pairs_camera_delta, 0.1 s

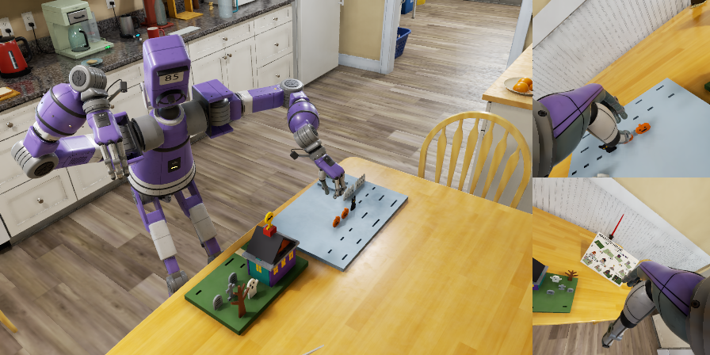R -383 -40 1205, 5 83 56, 43 48 -76, 96, tips 15 -12 123, 21 106 124, 4 106 125, -13 107 122. L 233 55 1645, 11 86 50, -77 -24 59, 22, tips 15 -28 124, 23 -65 126, 6 -66 126, -10 -40 66. Base. Camera 1111, -5 -83 -55

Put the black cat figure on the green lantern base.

R: position x=+0 y=+0 z=+0 | L: position x=+44 y=-6 z=+32 rotation rx=-0.1 ry=+0.0 rz=-0.2 thumb thumb_x=+0 thumb_y=+0 thumb_z=+0 index index_x=+0 index_y=-1 index_z=+0 middle middle_x=+0 middle_y=+0 middle_z=+0 ring ring_x=+0 ring_y=+0 ring_z=+0 | base forward=+0 left=+0 turn_left=+0.0
